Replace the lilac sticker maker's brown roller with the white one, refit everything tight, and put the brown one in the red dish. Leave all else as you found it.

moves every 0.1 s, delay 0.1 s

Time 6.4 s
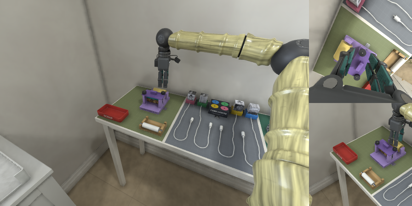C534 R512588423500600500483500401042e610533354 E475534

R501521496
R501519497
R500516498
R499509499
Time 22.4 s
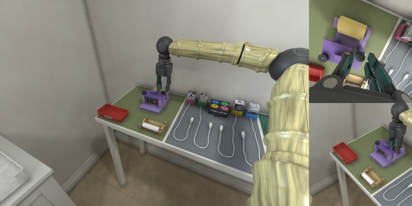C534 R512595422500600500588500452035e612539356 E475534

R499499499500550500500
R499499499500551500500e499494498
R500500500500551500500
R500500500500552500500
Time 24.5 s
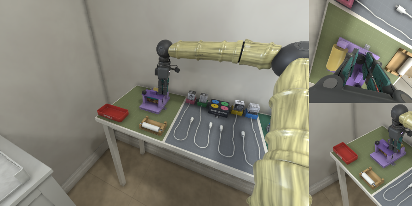C534 R512599422500600500475499403023e611534354 E475534

R499500500500452500500
R499500500500449500500
R499500500501449500500e502510503
R499500500501448500500
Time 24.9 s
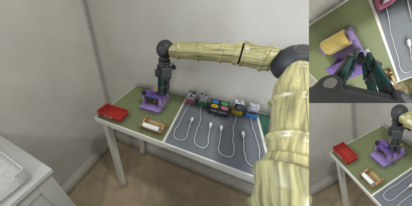C534 R512598422500600500544500410023e611536355 E475534

R499500500500448500500
R499500500500449500500
R499500500500448500500
R499500500500448500500e502510503
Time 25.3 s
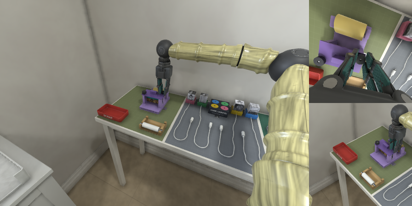C534 R512598422500600500595500468023e612540356 E475534

R498500500500448500500
R498500500500448500500
R498500500501448500500
R498500500501448500500
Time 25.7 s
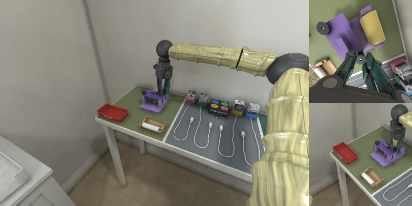C534 R512599422500600500589500545023e612543357 E475534

R498500500500449500500
R498500500500449500500
R498500500500448500500e501508502
R498500500500448500500
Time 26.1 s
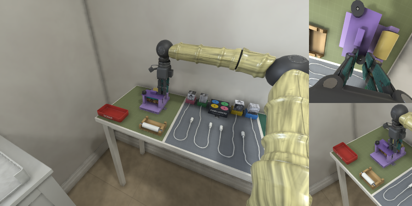C534 R512599422500600500531500595023e613545357 E475534

R498500500500448500500
R499500500500448500500
R499500500500449500500
R499500500500448500500e501508502
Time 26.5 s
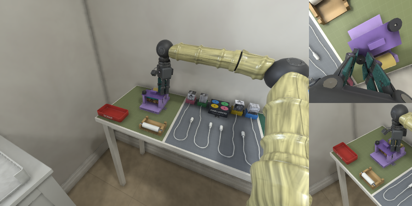C534 R513598422500600500455500589023e613548358 E475534

R499500500500448500500
R499500500500448500500
R498500500500448500500
R498500500500449500500
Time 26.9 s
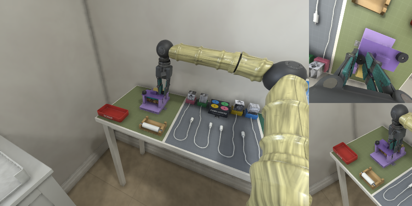C534 R513598422500600500405500530023e613550359 E475534

R499500500500449500500
R499500499500448500500e500507502
R499500499500448500500
R499500500500448500500
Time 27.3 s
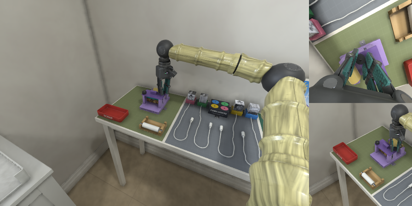C534 R513598422500600500411500454023e613552359 E475534

R498500500500462500500
R498500500500484500500
R499500499500496500500
hold
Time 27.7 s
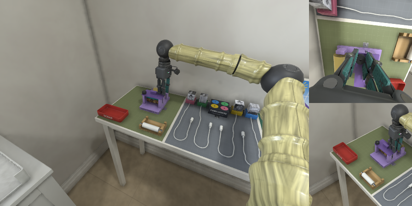C534 R512598422500600500440500420023e613553360 E475534

R499500499500500500512
hold
hold
hold
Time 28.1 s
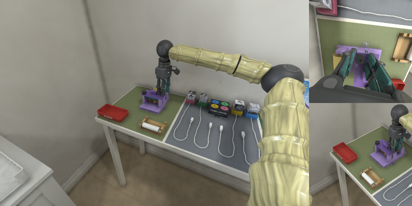C534 R512599422500600500440500420035e613553359 E475534

hold
R499495500500502500500
R499488500500504500500
R499488500500516500500
R500493499500535500500
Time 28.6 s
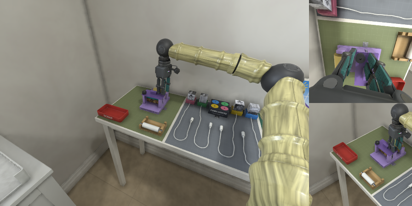C534 R512596422500600500438500422035e613552359 E475534

R500499499500546500500e500497499
R500500500500549500500
R500500500500550500500
R499499499500550500500e500497499
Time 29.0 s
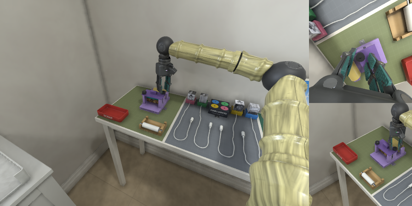C534 R512595422500600500404500473035e613550359 E475534

R499499499500550500500
R500500500500549500500
R500499500500549500500
R499499499500550500500
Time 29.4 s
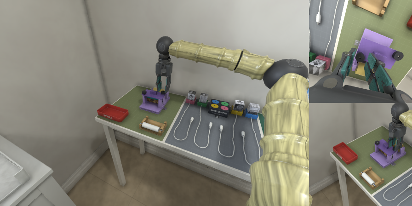C534 R512595422500600500412500547035e613548358 E475534

R499500499500550500500e500499500
R500499499500550500500
R500499500500550500500
R499499500500550500500
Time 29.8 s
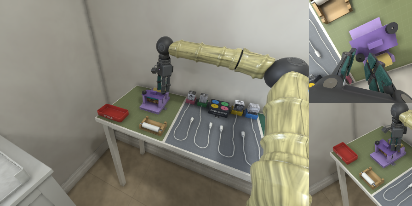C534 R512595422500600500468500595035e613547358 E475534

R499499499500549500500
R500500499500549500500
R500500500500550500500e501497498
R499499500500550500500
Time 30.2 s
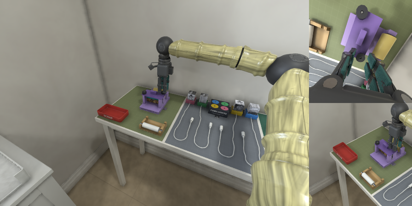C534 R512595422500600500542500591035e612543357 E475534

R499500500500550500500
R500499499500549500500
R500499499500549500500
R500499499501550500500e501496498
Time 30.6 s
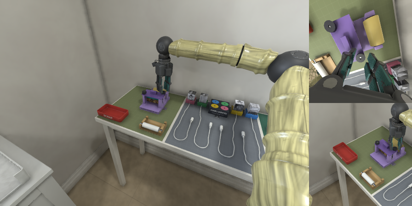C534 R512595422500600500593500537035e612541356 E475534

R500499500501550500500
R500500500500549500500
R499499500500550500500
R499499499500551500500
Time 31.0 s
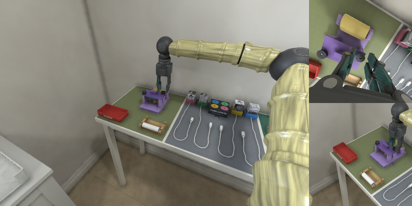C534 R512595422500600500593500463035e612538355 E475534

R499499499500552500500e499495498
R500500499500552500500
R500500500500552500500
R500498500500552500500
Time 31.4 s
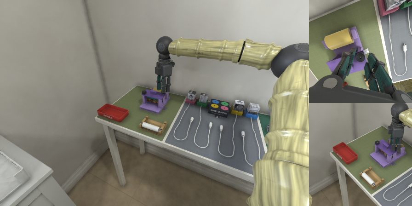C534 R512595422500600500539500408035e611535354 E475534

R499500499500547500500e499494498
R499505500500530500500
R500510500500513500500
R500509500
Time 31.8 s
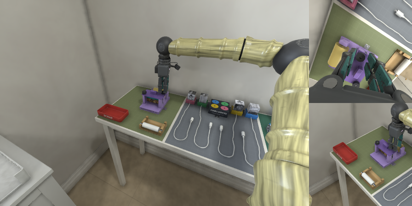C534 R512596422500600500475500403035e610532354 E475534

R500505499
hold
hold
R499499500500500500465
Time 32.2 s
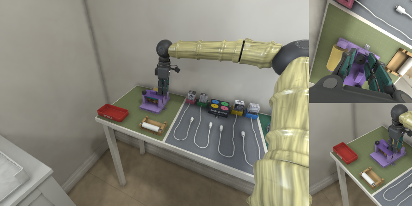C534 R512598422500600500472500404035e611533354 E475534

hold
hold
R500500500
hold
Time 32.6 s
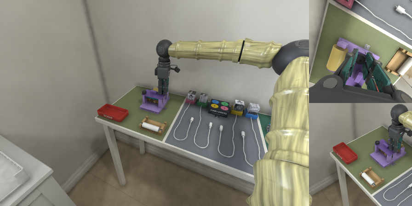C534 R512598422500600500472500404023e610533354 E475534

R500500500500486500500
R500500500500465500500
R499500500500452500500
R499499500500449500500
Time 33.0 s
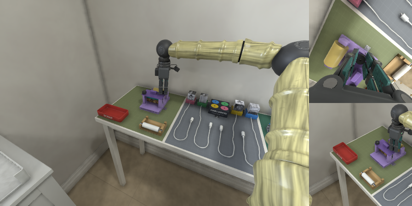C534 R512598422500600500497500400023e611534354 E475534

R499499500500448500500e503511503
R499499500500448500500
R499499500500449500500
R499499500500449500500
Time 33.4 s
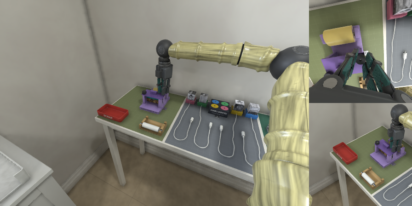C534 R512598422500600500569500427023e611538355 E475534

R499499500500448500500
R499499500500448500500
R499499500500448500500e502508502
R499499500500449500500
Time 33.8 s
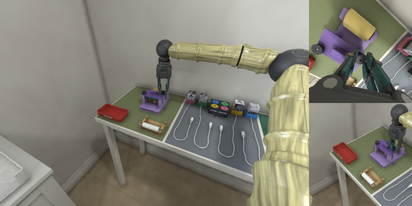C534 R512598422500600500600500498023e612540356 E475534

R499499500500449500500
R499499500500448500500
R499498500500448500500
R499498500500448500500e501508502
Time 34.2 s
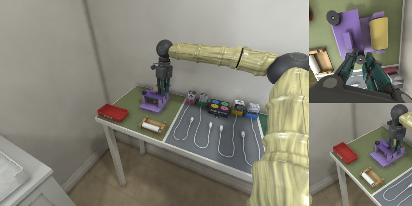C534 R512598422500600500572500569023e613543357 E475534

R499498500500448500500
R499498500500448500500
R499498500500448500500
R499498500500449500500
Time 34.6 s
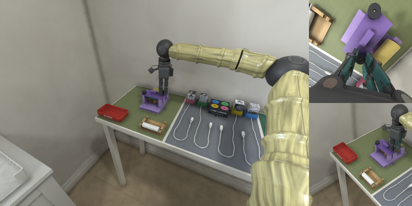C534 R512598422500600500502500600023e613546357 E475534

R499498500500448500500
R499498500500448500500e500506502
R499498500500448500500
R499498500500449500500
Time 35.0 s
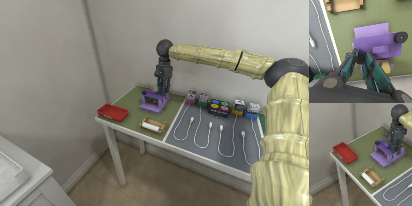C534 R512598422500600500430500571023e613548358 E475534

R499497500500448500500
R499497500500448500500e500506502
R499497500500449500500
R499497500500448500500
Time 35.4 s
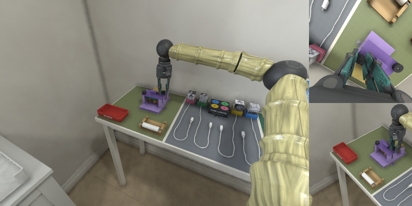C534 R513598422500600500400500501023e613550359 E475534

R499497500501448500500
R499497500501449500500
R499497500500462500500
R499497500500483500500
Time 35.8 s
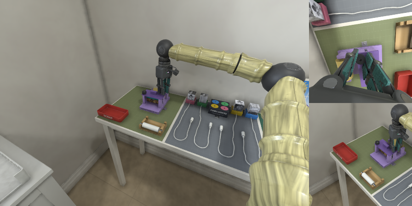C534 R512598422500600500429500430023e613552359 E475534

hold
hold
hold
R499497500500500500512
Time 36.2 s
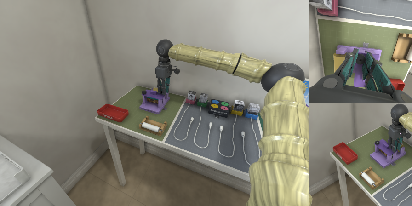C534 R513598422500600500440500420023e613552359 E475534

hold
hold
R499500499
R499499499500501500500
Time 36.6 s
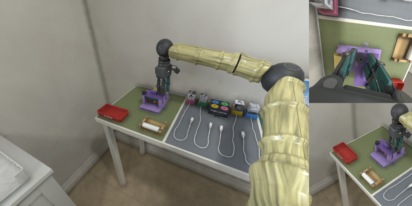C534 R512597422500600500440500420035e613552359 E475534

R499494499500503500500
R500490499501508500500e500500500
R500493499501526500500
R500498500500542500500
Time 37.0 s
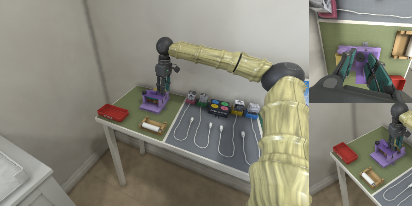C534 R512595422500600500432500427035e613552359 E475534

R499499500500549500500
R499499499500550500500
R500499499500550500500e500497499
R500499500500550500500
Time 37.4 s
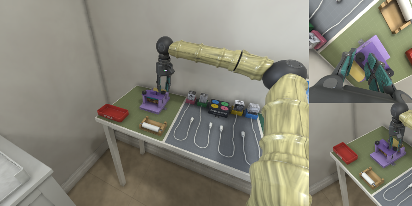C534 R512595422500600500400500492035e613549359 E475534

R500500500500550500500
R499499499500550500500
R499499499500550501500
R500500500500550501500e501498499
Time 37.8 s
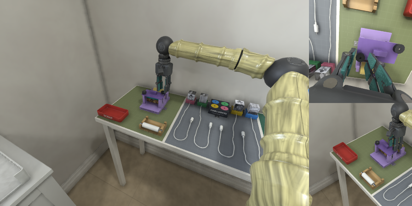C534 R512595422500600500423500564035e613547358 E475534

R500499500500550500500
R500499499500550500500
R499499499500550500500
R499499499500551500500e499497499
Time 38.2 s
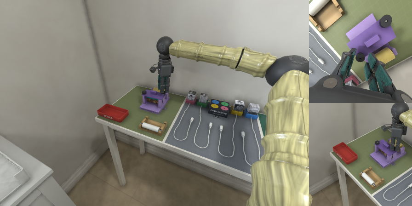C534 R513595422500600500488500599035e613545357 E475534

R499500500500550500500
R500503500500536500500
R500507500500517500500
R499509499500506500500
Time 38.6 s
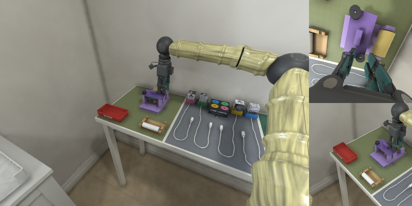C534 R512595422500600500548500588035e613543357 E475534

R499507500
R500503500
hold
hold
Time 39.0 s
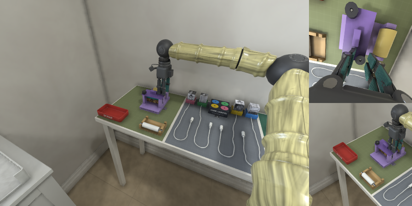C534 R512598422500600500550500586035e613544357 E475534

R499499500500500500465
hold
hold
hold
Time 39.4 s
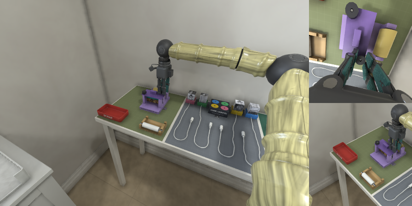C534 R512598422500600500550500586023e613544357 E475534

R500500500500499500500
R500499500500484500500
R499499500501464500500
R499499500501453500500
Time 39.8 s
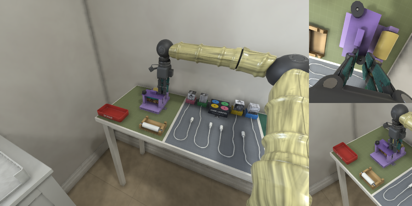C534 R512598422500600500534500594022e613544357 E475534

R499499500500450500500
R499498500500449500500e501507502
R499498500501449500500
R499498500501449500500
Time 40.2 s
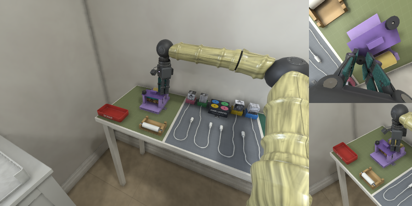C534 R512598422500600500460500592022e613547358 E475534

R499498500500449500500
R499497500500450500500
R499497500501449500500e501508502
R499497500501449500500
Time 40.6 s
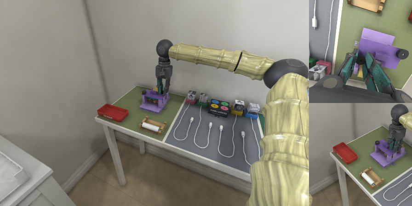C534 R512598422500600500408500538022e613548358 E475534

R499499500500450500500
R499499500500455500500
R499499500500473500500
hold
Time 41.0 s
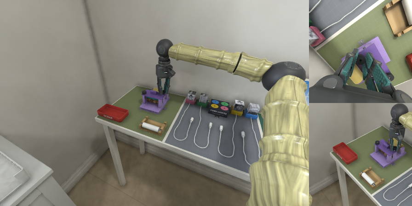C534 R512598422500600500404500470022e613551359 E475534

hold
hold
hold
R499489500500513500500
R500479497500527500500
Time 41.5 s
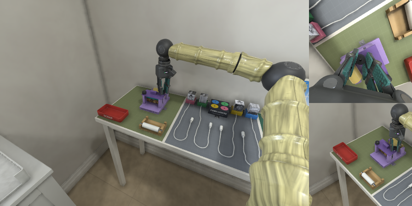C534 R512596422500600499403500475022e613550359 E475534

R500480487501537500500
R501489475501542500500
R502497469500543500500e515500490
R502501466499543501500
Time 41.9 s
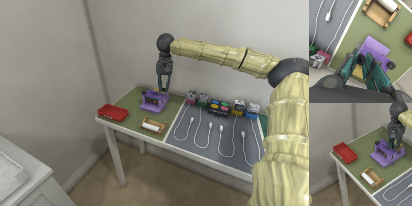C534 R513590415500600501404500526022e615547357 E475534

R502503465499544500500
R502504465499544500500
R501508469499544500500
R501514475499545500500
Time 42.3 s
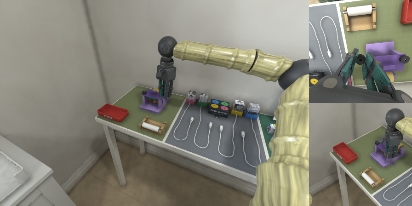C534 R513592400500600501441500580022e621547352 E475534

R501521482500545500500e508507496
R500527488500545500500
R500532495500545501500
R500534498500544501500
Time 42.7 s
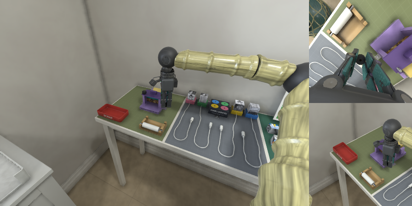C534 R514602393500600500505500600022e625549350 E475534

R500535499500542500500
R500533500500539500500
R499527500500527500500e502509502
R500518500500512500500
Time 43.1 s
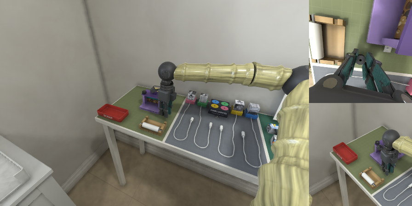C534 R514617393500600500561500579022e625551350 E475534

R500509500
hold
hold
R499500499500500500513
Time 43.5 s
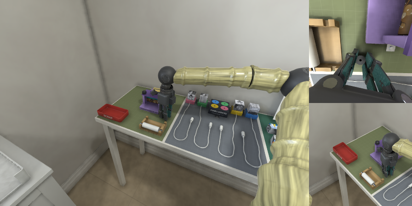C534 R514621393500600500565500576022e625553351 E475534

hold
R500500500
hold
R500495500500505500500
